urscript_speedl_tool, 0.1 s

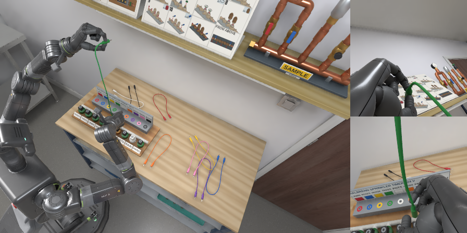R -249 936 609, -52 68 52, 76 9 64, 13, tips 17 27 106, 17 67 108, 7 43 74, -10 41 66, -21 39 60. L -197 492 648, 98 17 7, -17 99 -1, 2, tips 16 -34 107, 19 -56 109, 7 -45 62, -10 -43 56, -22 -42 51. Base. Camera 2035, 9 83 56, 99 -10 0

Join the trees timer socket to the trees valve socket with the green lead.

speedl(in_tool([-0.023, 0.005, 0.003, -0.01, -0.06, -0.01]), a=5) # right
rq_move(221) # right
set_thumb([0.000, 0.000, 0.000]) # right
set_index([0.000, 0.000, 0.000]) # right
set_middle([0.000, 0.000, 0.000]) # right
set_ring([0.000, 0.000, 0.000]) # right
set_little([0.000, 0.000, 0.000]) # right
speedl(in_tool([0.000, 0.000, 0.000, 0.00, 0.00, 0.00]), a=5) # left
rq_move(254) # left
set_thumb([0.000, 0.000, 0.000]) # left
set_index([0.000, 0.000, 0.000]) # left
set_middle([0.000, 0.000, 0.000]) # left
set_ring([0.000, 0.000, 0.000]) # left
set_little([0.000, 0.000, 0.000]) # left
set_base([0.000, 0.000, 0.00])
